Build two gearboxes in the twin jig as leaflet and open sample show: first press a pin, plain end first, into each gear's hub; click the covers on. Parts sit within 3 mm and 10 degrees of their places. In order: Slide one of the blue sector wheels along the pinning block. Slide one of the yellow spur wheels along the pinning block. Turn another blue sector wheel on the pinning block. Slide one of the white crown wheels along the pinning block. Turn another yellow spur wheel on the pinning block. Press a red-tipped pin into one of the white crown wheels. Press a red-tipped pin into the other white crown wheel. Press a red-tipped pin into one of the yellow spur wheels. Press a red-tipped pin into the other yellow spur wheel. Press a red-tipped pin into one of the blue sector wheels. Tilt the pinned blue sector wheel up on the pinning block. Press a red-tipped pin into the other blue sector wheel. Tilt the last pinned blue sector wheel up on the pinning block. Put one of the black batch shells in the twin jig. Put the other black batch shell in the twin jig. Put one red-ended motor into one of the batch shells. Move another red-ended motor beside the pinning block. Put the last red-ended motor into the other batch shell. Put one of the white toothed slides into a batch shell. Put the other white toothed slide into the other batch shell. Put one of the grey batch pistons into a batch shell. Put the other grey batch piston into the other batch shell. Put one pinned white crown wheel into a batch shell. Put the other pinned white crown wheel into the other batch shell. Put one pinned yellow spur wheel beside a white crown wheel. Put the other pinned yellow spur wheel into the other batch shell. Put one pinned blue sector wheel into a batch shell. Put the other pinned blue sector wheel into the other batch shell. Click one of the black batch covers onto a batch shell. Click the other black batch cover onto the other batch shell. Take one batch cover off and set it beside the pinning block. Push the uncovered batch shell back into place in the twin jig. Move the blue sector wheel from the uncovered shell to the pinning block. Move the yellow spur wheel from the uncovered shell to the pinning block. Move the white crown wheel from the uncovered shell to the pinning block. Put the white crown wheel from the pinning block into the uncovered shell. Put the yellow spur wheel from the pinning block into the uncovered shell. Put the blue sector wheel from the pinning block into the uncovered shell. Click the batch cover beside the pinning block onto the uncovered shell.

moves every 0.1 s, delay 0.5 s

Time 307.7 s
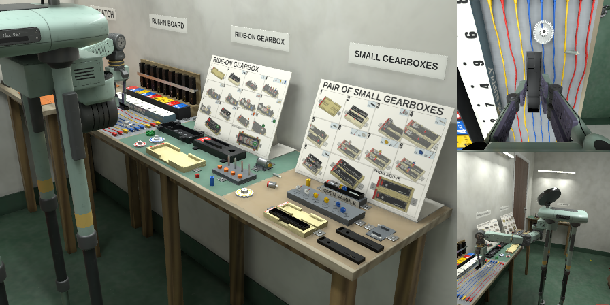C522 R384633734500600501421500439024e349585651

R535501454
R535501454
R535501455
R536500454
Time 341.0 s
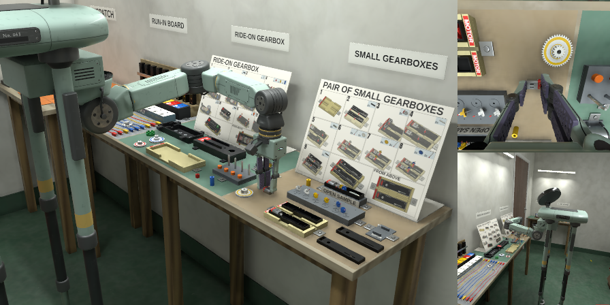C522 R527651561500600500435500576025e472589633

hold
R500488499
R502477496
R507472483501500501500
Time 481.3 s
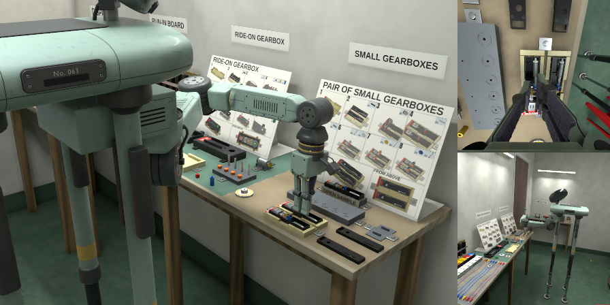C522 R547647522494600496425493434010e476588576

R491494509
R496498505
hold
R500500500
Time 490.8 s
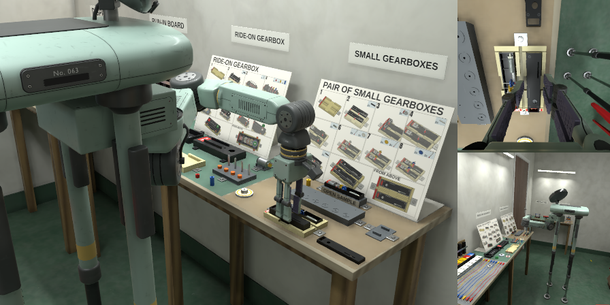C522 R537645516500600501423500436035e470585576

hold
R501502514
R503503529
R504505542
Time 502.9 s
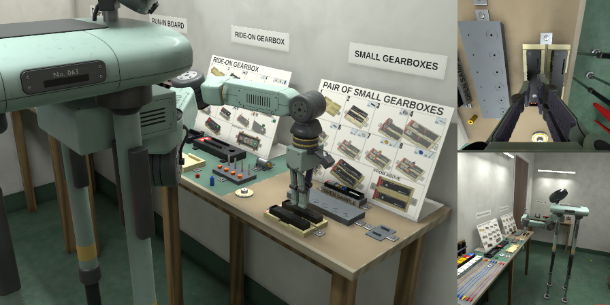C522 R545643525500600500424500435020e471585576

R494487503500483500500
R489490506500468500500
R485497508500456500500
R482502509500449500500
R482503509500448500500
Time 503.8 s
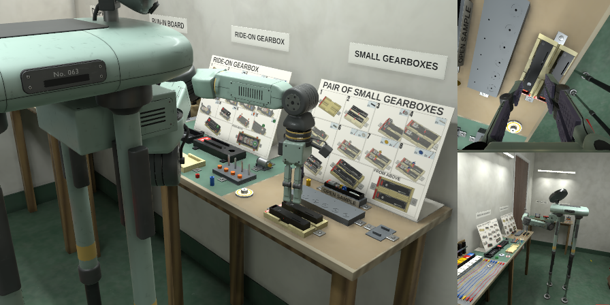C522 R540640528500600500474500403049e463578575

R483503510500447500500e477504499
R483503509500448500500e478503498
R482504509500447500500e477494494
R482504509500448501500e479502497
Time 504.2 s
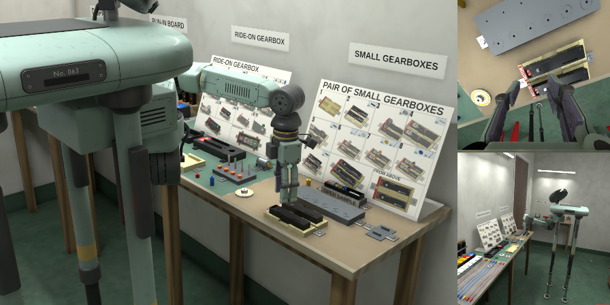C522 R532641531500600500548500412050e452573573

R483503509499448500500e479505496
R484503509500449500500e478496493
R483503509500450500500e479487489
R485503508500455500500e482487489
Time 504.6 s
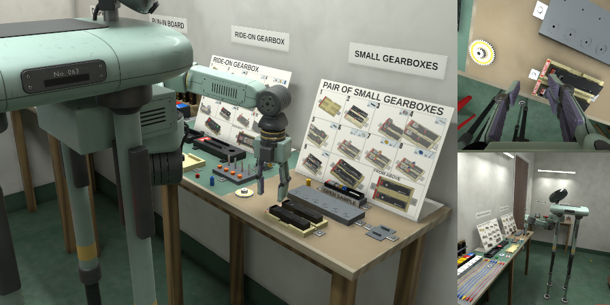C522 R525643535500600500596500471050e442572572

R490502505500470500500
R497501501
hold
hold
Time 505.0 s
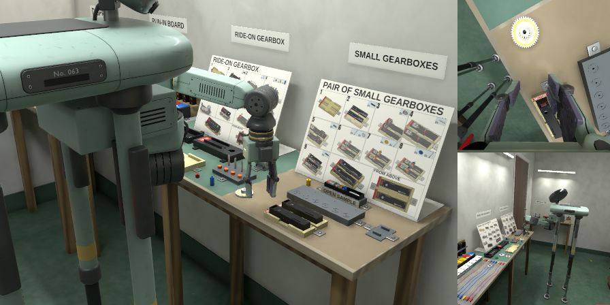C522 R518644539500600500591500542050e433571569

hold
hold
hold
R507498492500500500485
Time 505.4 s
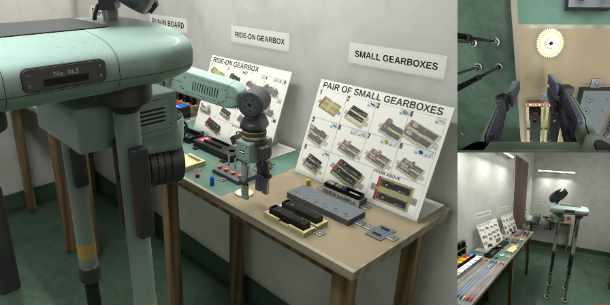C522 R515645540500600500576499565050e430568567

R516496483
R525494474e538502511
R528494470e545510514
R523497476e538508510
R515499484
R507500492
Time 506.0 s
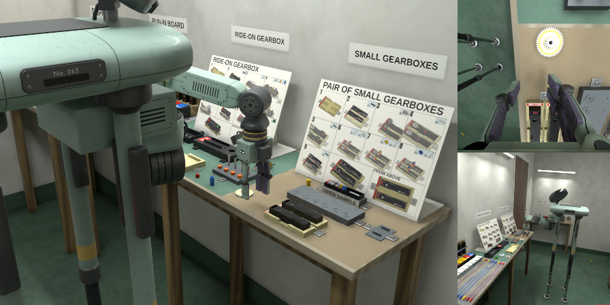C522 R517644538500600500576500564047e435567568

hold
hold
hold
hold
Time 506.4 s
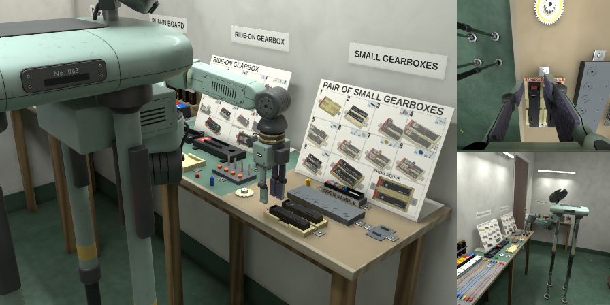C522 R527642528500600501577500564035e450569572

hold
hold
R500505500
R501509500
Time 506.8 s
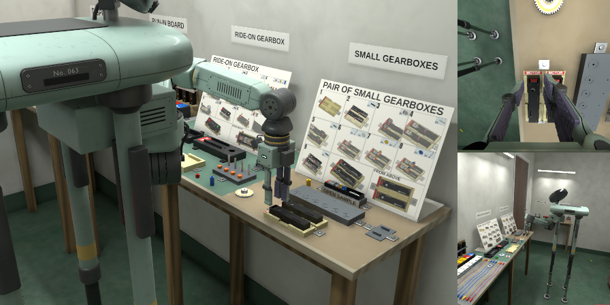C522 R528642527500600500576500564035e451569572

R501511500
R500510500
R500508499
R500506500
R500504500
hold
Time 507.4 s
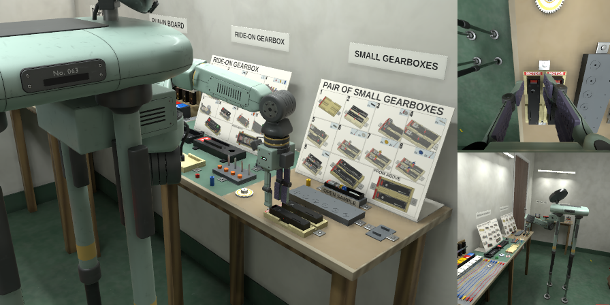C522 R529645527500600500576500564035e452570572

hold
hold
R500500500500500500465
hold
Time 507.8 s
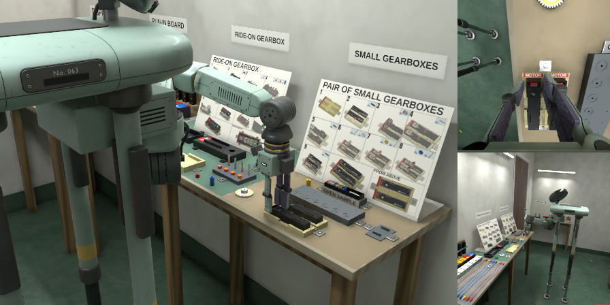C522 R528648527500600500577500564035e452571573

hold
hold
hold
hold
hold
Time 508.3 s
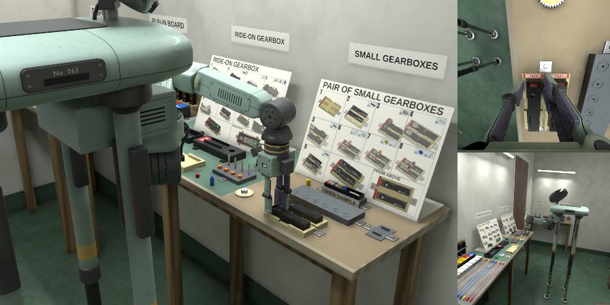C522 R528648526500600500576500564032e452571573

hold
hold
hold
R500499501497500498500
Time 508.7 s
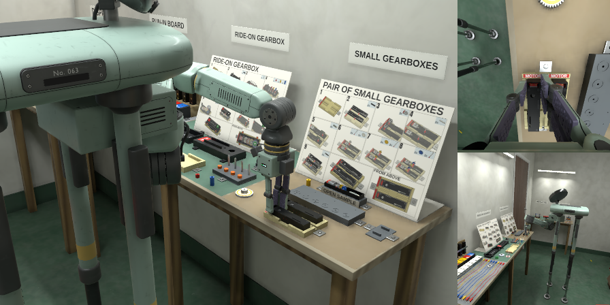C522 R528648526500600500576500564024e452571573

R499499501494500496500
R499499501493500495500
R500499500494500495500
R502499498495500495500
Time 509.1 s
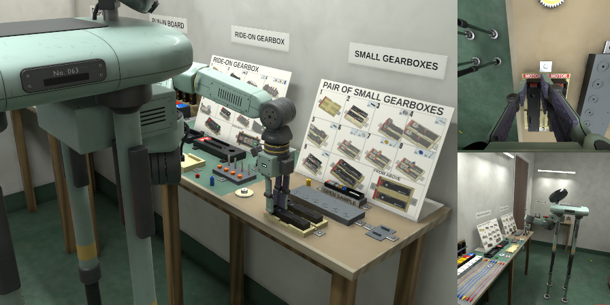C522 R528648526500600500576500564024e452571573

R504500495495500496500
R506500492
R508500490499500499500
R509500490
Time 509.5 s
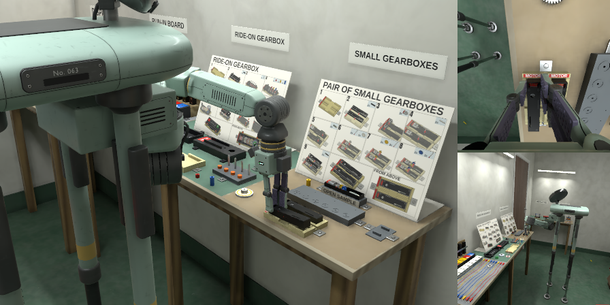C522 R528648527507599492577500564024e445576574

R507501492
R504501495
hold
hold
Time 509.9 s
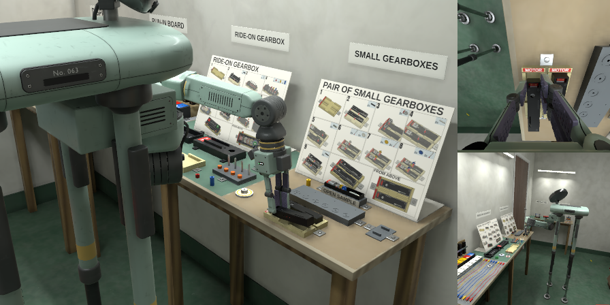C522 R531648524510599487577500564024e445578574

hold
hold
hold
hold
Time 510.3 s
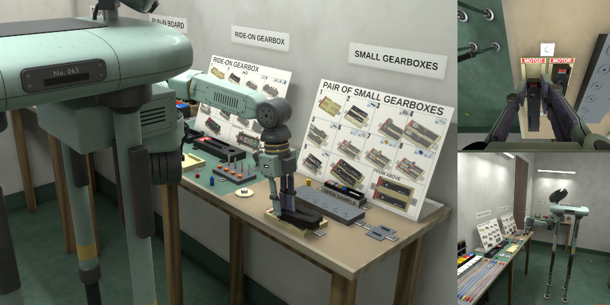C522 R533648521511599487577500564024e449577575

R500500500500504500500
R500500500500507500500
R501500500500508500500
R501500500500508500500
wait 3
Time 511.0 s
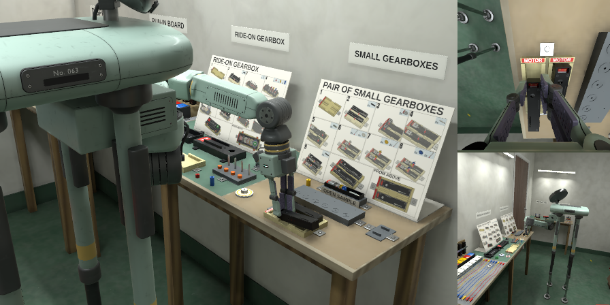C522 R533648521510599487580500561024e449578575

hold
hold
hold
R500500501500504500500
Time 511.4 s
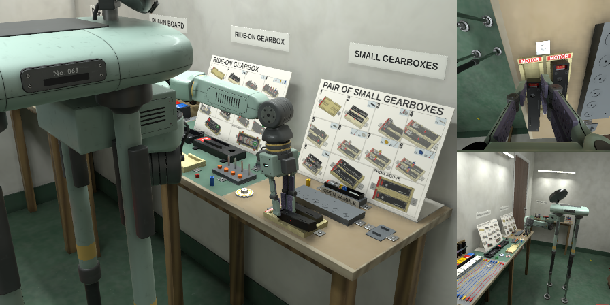C522 R533648521509599486584500555024e449579575

R500500501500507500500e500507502
hold
R500500500500502500500
hold
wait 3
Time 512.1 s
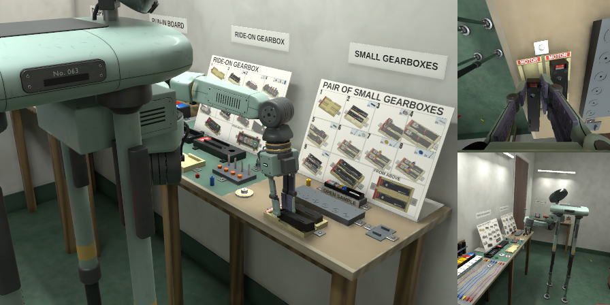C522 R533648522508599486587500550024e450581575

hold
R499500501
R499500502501501500500
R499500503501503500500
R499500502501504501500
hold
R499500502
hold
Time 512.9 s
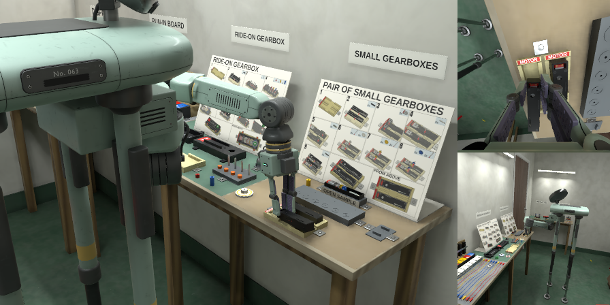C522 R533648522508599485587500549024e449581575

hold
hold
hold
hold
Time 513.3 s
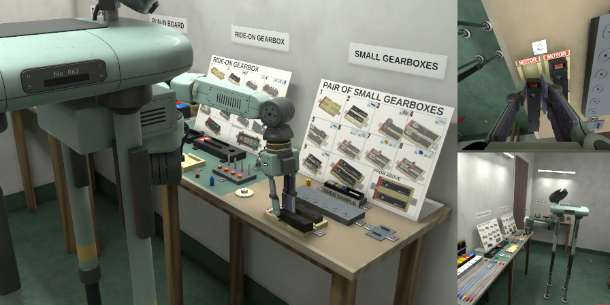C522 R533648522507599485588500547024e450581575

R499500502501505500500
R499500502501508500500
hold
hold
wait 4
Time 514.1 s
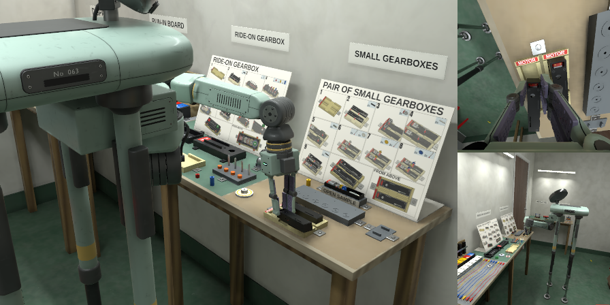C522 R533648522507599485590500543024e450581576

R499498502
R499495502
hold
hold
R499493502
R499491502
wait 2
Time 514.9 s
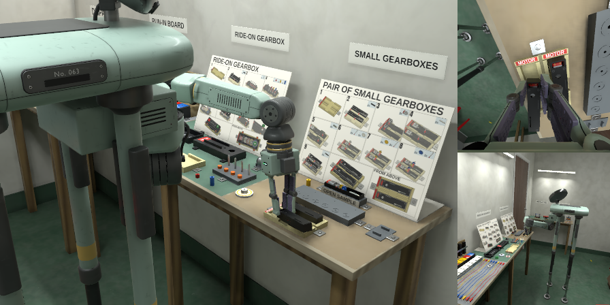C522 R533648522507599485590500543024e450581576

R500501500
hold
R499498500
R500489501
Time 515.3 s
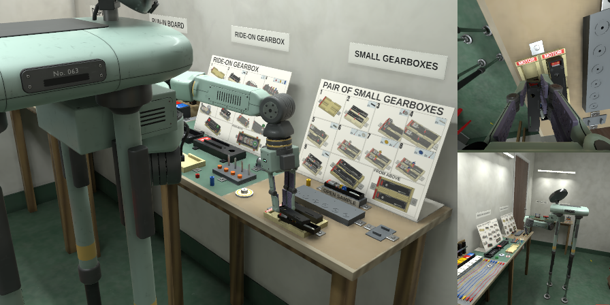C522 R532645522507599486591500541024e450580575

R499480506
R495483522501497501500
R490491539503494502500
R487498548503493503500e472502496
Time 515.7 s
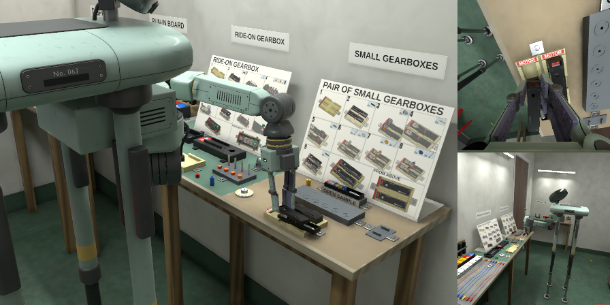C522 R532645522506599486591500541024e450580575

R487501550504493503500
R487503550504492503500
R487503550505492503500
R487503550505492502500
